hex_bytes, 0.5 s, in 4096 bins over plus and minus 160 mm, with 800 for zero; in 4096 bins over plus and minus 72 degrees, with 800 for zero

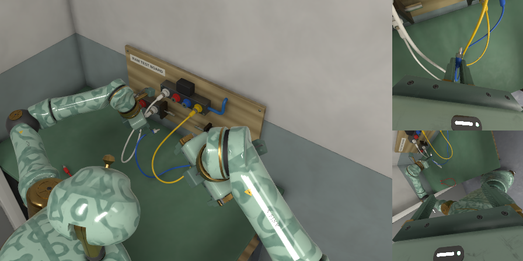R 14 618 504, -22 85 48, 56 51 -65, 110. L -140 957 968, 38 91 16, 39 0 -92, 12. Base. Camera 1943, 1 70 71, 100 -2 0

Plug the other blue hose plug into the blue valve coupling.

800800800800800800000CA777580891A761520FFF800800800
